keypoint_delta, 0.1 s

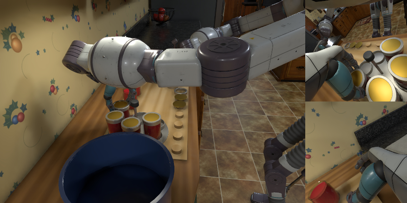R -51 466 1142, -61 58 -53, -66 0 75, 78, tips 22 9 153, 30 107 155, 6 107 154. L -140 436 747, 0 100 7, -78 4 -63, 61, tips 23 -16 153, 34 -96 155, 8 -98 155. Base. Camera 551, -2 50 87, 100 4 0

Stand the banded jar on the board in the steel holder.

R500500500503500496497500503t500500500i500501500m500500500 L500495500496500498504500502t499500500i500499500m500499500 B500500500
